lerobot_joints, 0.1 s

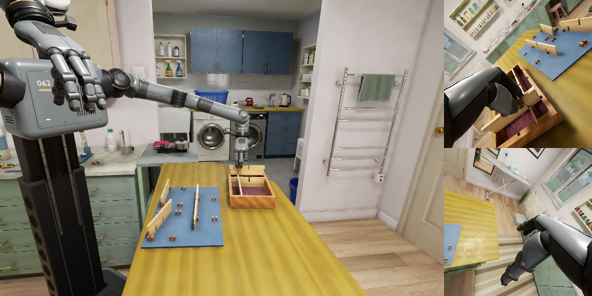R joints 60 73 -22 111 -107 96 -137, 516 -188 1318, 0 0 -100, 100 0 0, 96, tips 17 -13 122, 29 106 123, 6 107 125, -18 107 121. L joints 33 72 -39 56 128 -71 -91, 539 508 961, 7 -9 -99, -44 89 -11, 0, tips 16 -39 123, 24 -55 124, 6 -54 124, -13 -42 57. Torso joints 790. Base. Camera 960 -423 1363, -46 84 -30, 87 49 2
{"right_j1.pos": 60.2, "right_j2.pos": 73.3, "right_j3.pos": -22.3, "right_j4.pos": 111.0, "right_j5.pos": -106.7, "right_j6.pos": 96.4, "right_j7.pos": -136.8, "right_grip.pos": 100, "right_thumb_x.pos": 16.9, "right_thumb_y.pos": -12.7, "right_thumb_z.pos": 121.9, "right_index_x.pos": 29.1, "right_index_y.pos": 106.0, "right_index_z.pos": 123.5, "right_middle_x.pos": 5.6, "right_middle_y.pos": 107.0, "right_middle_z.pos": 124.6, "right_ring_x.pos": -18.0, "right_ring_y.pos": 106.8, "right_ring_z.pos": 121.1, "left_j1.pos": 32.8, "left_j2.pos": 71.6, "left_j3.pos": -39.3, "left_j4.pos": 55.8, "left_j5.pos": 127.7, "left_j6.pos": -70.7, "left_j7.pos": -90.9, "left_grip.pos": 0, "left_thumb_x.pos": 16.4, "left_thumb_y.pos": -38.7, "left_thumb_z.pos": 122.7, "left_index_x.pos": 24.2, "left_index_y.pos": -55.2, "left_index_z.pos": 124.3, "left_middle_x.pos": 5.6, "left_middle_y.pos": -54.3, "left_middle_z.pos": 124.3, "left_ring_x.pos": -13.5, "left_ring_y.pos": -42.2, "left_ring_z.pos": 57.1, "t1.pos": 789.9, "forward.pos": 0.0, "left.pos": 0.0, "turn_left.pos": 0.0}

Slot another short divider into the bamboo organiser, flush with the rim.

{"right_j1.pos": 60.2, "right_j2.pos": 73.2, "right_j3.pos": -22.4, "right_j4.pos": 110.9, "right_j5.pos": -106.7, "right_j6.pos": 96.4, "right_j7.pos": -136.8, "right_grip.pos": 100, "right_thumb_x.pos": 16.8, "right_thumb_y.pos": -12.7, "right_thumb_z.pos": 121.9, "right_index_x.pos": 29.1, "right_index_y.pos": 105.9, "right_index_z.pos": 123.5, "right_middle_x.pos": 5.6, "right_middle_y.pos": 107.0, "right_middle_z.pos": 124.6, "right_ring_x.pos": -18.0, "right_ring_y.pos": 106.8, "right_ring_z.pos": 121.1, "left_j1.pos": 33.0, "left_j2.pos": 70.8, "left_j3.pos": -39.4, "left_j4.pos": 54.7, "left_j5.pos": 127.3, "left_j6.pos": -70.8, "left_j7.pos": -91.4, "left_grip.pos": 0, "left_thumb_x.pos": 21.2, "left_thumb_y.pos": -66.9, "left_thumb_z.pos": 109.5, "left_index_x.pos": 23.2, "left_index_y.pos": -40.0, "left_index_z.pos": 117.6, "left_middle_x.pos": 5.6, "left_middle_y.pos": -39.6, "left_middle_z.pos": 116.3, "left_ring_x.pos": -13.2, "left_ring_y.pos": -41.4, "left_ring_z.pos": 57.5, "t1.pos": 789.9, "forward.pos": 0.0, "left.pos": 0.0, "turn_left.pos": 0.0}
